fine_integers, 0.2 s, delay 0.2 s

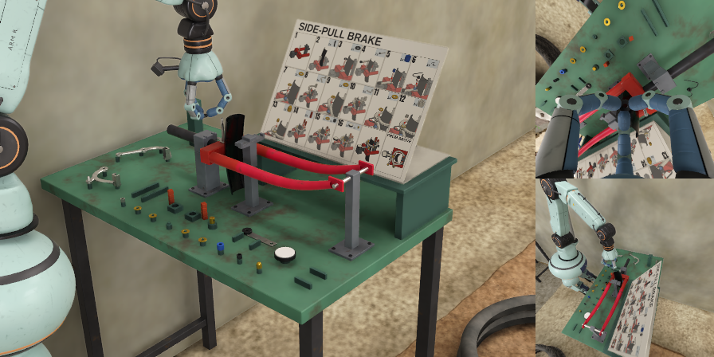R 383 -195 220, -1 -1 -100, 99 11 -1, 13, tips 0 -14 133, 13 7 133, -13 7 133. Base. Camera -912 -1121 826, 78 46 -43, 50 -87 -3
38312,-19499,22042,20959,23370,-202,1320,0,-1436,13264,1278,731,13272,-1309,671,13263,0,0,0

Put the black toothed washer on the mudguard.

43960,-20395,21707,18714,25203,-191,0,0,-887,12912,376,192,12618,-365,275,12665,4,-1,0
